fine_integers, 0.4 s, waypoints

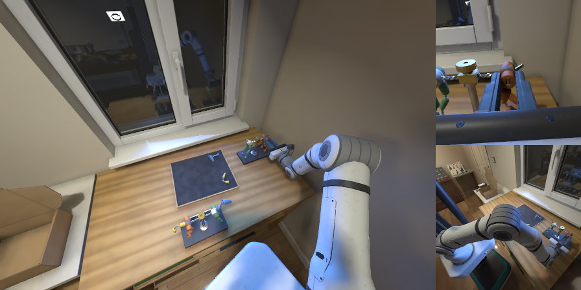R 581 503 935, 27 96 -1, 96 -27 2, 18. Base. Head 52 47. Camera -27 213 1547, 42 53 -73, 78 -62 0
58116,50302,93457,-14100,-10847,-14201,1798,0,0,0,9004,8224

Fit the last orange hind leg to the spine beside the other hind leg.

58122,50314,93524,-14088,-10839,-14212,2829,-11,2,0,8988,8225
